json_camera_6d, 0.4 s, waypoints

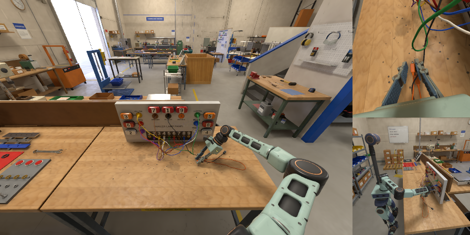R 156 291 816, -56 74 38, -17 -55 82, 25. Base. Head 0 34. Camera 729, 0 -83 -56
{"arm": {"position": [0.156, 0.291, 0.816], "rotation": [-0.813, -0.394, -0.429, -0.169, -0.545, 0.821], "gripper": 0.025}, "base": [0.000, 0.000, 0.000], "head": [0.000, 0.595]}

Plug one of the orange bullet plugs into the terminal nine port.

{"arm": {"position": [0.159, 0.292, 0.817], "rotation": [-0.812, -0.397, -0.427, -0.164, -0.546, 0.821], "gripper": 0.025}, "base": [0.000, 0.000, 0.000], "head": [-0.010, 0.597]}
